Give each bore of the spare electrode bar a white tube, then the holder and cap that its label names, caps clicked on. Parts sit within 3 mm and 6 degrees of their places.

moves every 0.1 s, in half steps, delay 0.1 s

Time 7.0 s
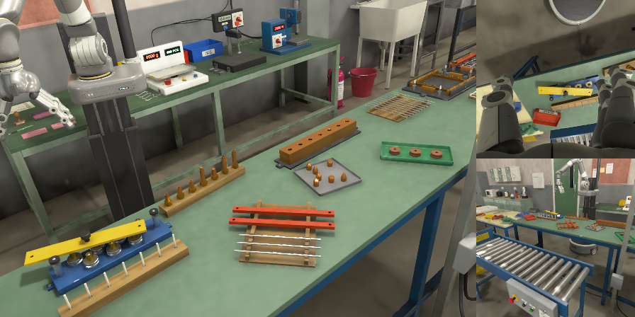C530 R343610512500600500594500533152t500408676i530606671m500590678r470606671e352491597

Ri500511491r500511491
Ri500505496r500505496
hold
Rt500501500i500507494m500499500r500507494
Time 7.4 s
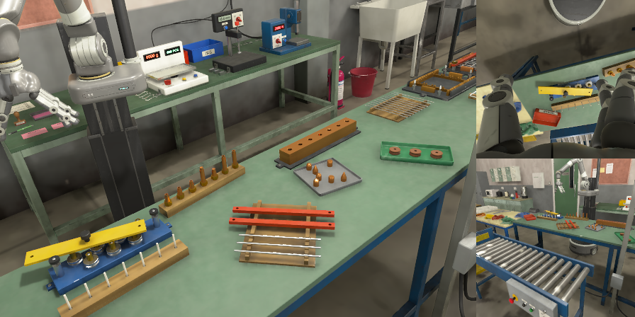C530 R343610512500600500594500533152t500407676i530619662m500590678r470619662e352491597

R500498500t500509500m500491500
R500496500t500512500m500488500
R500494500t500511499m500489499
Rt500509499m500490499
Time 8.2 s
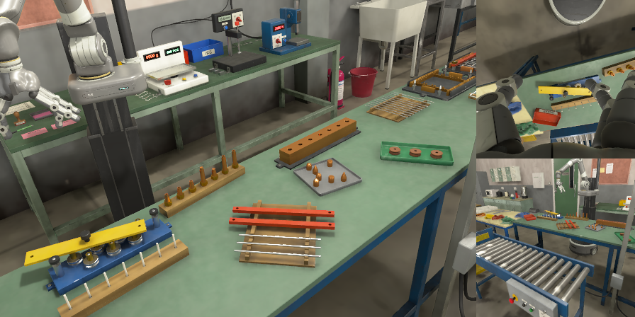C530 R343610512500600500594500533117t500426676i530625657m500566678r470625657e352491598

Rt500508500m500488500 B504500505
Rt500508499m500488500 B514500516
Rt500509499m500488497 B525501530
R505502494t500509500m500488492 B536501542
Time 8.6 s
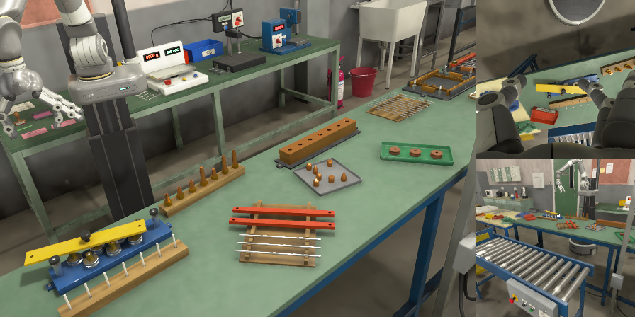C530 R348609509500600499593500537093t500435676i530625657m500551678r470625657e354491595

Rt500509500m500487486 B545502551
Rt500510500m500488485 B552503561
R504502499t500510500m500489490 B557504568
Rt500510497m500490496 B561504570
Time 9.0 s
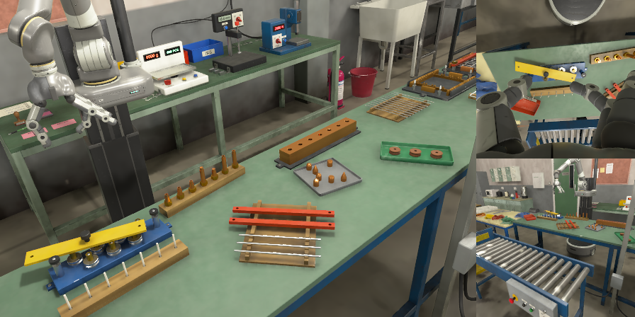C530 R381609492500600500585500552066t500445676i530625657m500534662r470625657e369491579

Rt500512490m500490499 B563504571
Rt500512486m500488500 B562504571
Rt500513485m500495500 B559504568
Rt500511490m500495500 B554503563
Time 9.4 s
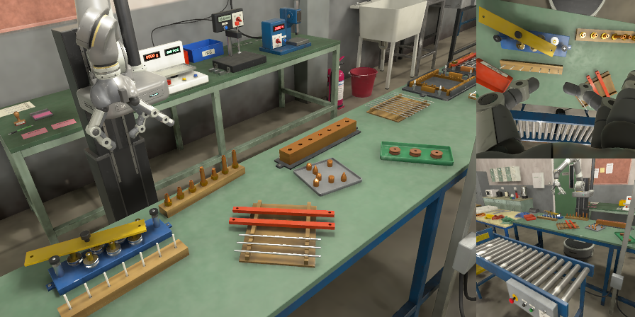C530 R421610479500600500574500568041t500458668i530625657m500523660r470625657e395491561

Rt500508495m500497500 B547503555
R497498502t500506499 B540502546
Rt500505501 B530502534
R496498501t500508501 B519501522
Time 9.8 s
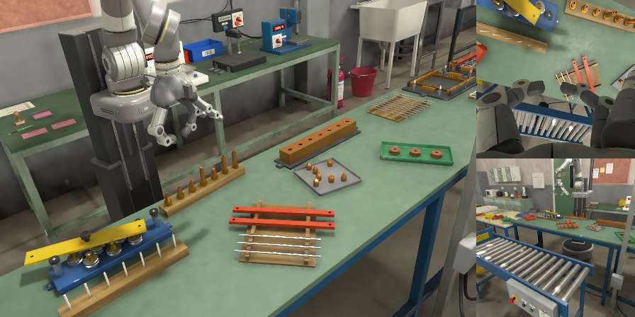C530 R461610475500600500559500580024t500470657i530625657m500518660r470625657e418491551

Rt500506500 B508501508
R493498500t500505500
Rt500505500
Rt500501499m500498499
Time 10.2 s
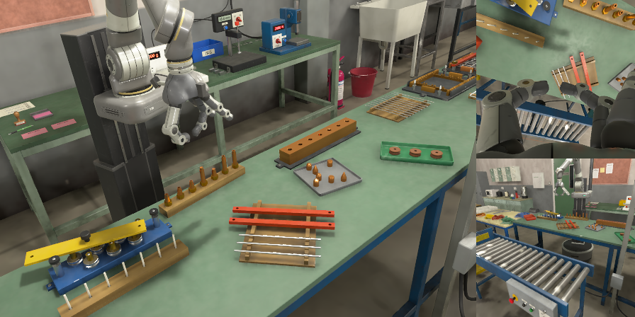C530 R466610475500600500557500582018t500476658i530625657m500518660r470625657e424491549

Rt500503498i500497502m500493497r500497502
Rt500500499i500499500m500499499r500499500
Rt500502501i500501499m500502501r500501499
hold
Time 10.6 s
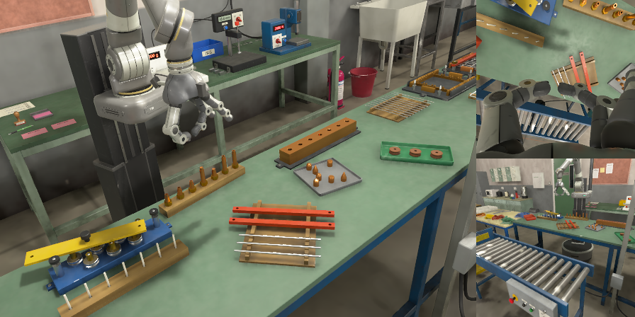C530 R466610475500600500557500582012t500479657i530623658m500514659r470623658e423491549

hold
hold
R488508491500502500500 B500500500
R473518480500506500500
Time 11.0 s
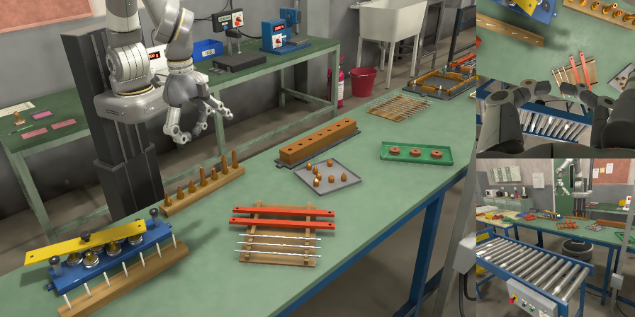C530 R465610475500600500557500582013t500480658i530625657m500517660r470625657e424491550

R455532466500510500500
R440542455502514499500
R432548448502518499500
R431548447499522498500
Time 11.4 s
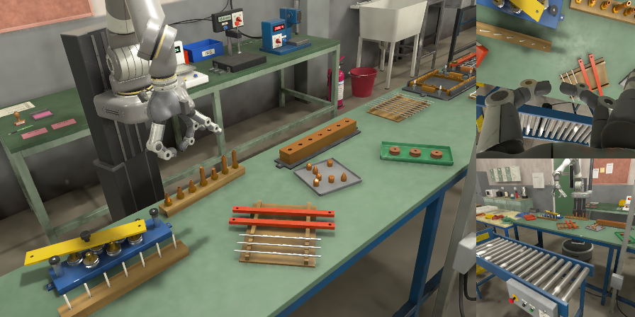C530 R454618466500600501565499576013t500480658i530625657m500517660r470625657e424493544

R429550448499524498500
R429550448502526499500
R429550448502528499500
R429550448499528498500
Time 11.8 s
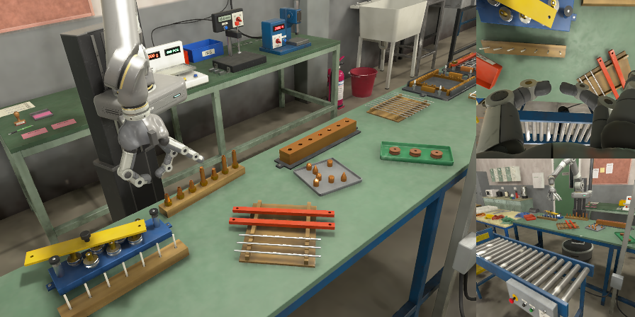C530 R441628456501600502576498565013t500480658i530625657m500517660r470625657e424499532

R429550448499526498500
R429550448499526498500
R431550447499528498500
R431550447500528500500
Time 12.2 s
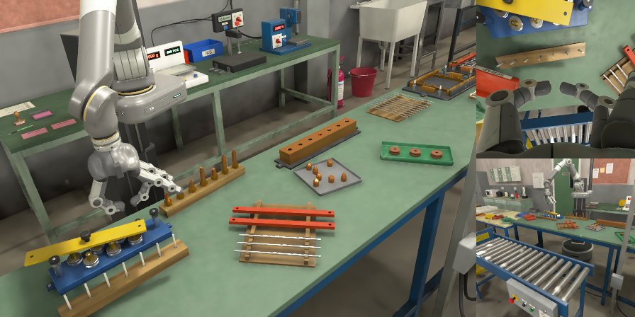C530 R423641443503600502590496544013t500480658i530625657m500517660r470625657e422506519

R429550448500528500500
R429550448499526498500e482550446
R429552448499526498500
R432552448499526498500
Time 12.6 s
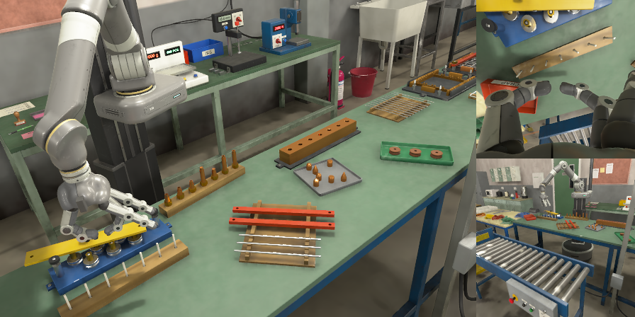C530 R407652431504600502597495524013t500480658i530625657m500517660r470625657e418517505

R432552448497526500500
R432552451497522500500
R436550453497518500500
R443546457497514500500
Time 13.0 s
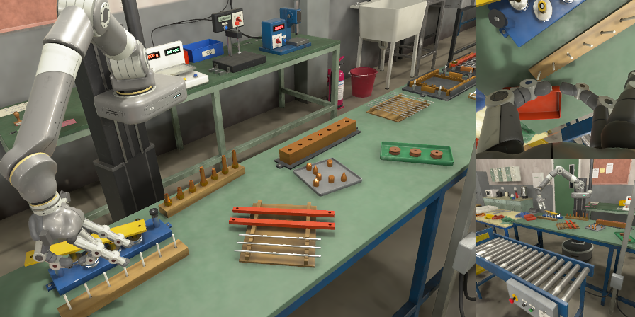C530 R391664420505600501600495506013t500480658i530625657m500517660r470625657e411531494

R460536470499510498500
R477524482
R491512492
hold
